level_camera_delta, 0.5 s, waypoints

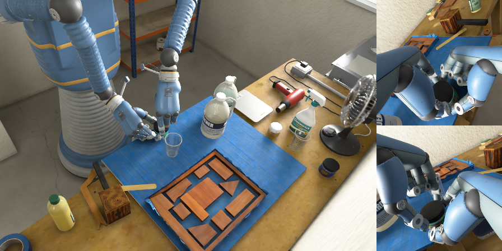R -33 1049 914, 80 58 12, 20 -7 -98, 40, tips 28 29 198, 26 119 200, 11 72 101, -19 69 90. L -16 1007 916, 0 100 1, -11 -1 99, 44, tips 31 -27 198, 26 -123 200, 11 -72 102, -19 -69 90. Camera 1090, 8 74 67, 99 -11 0

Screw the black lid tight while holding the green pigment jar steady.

R492499499500499500526t499483500i500521500m500499510r500498509 L499478500499499500512t497508500i501490500m500503512r501502509
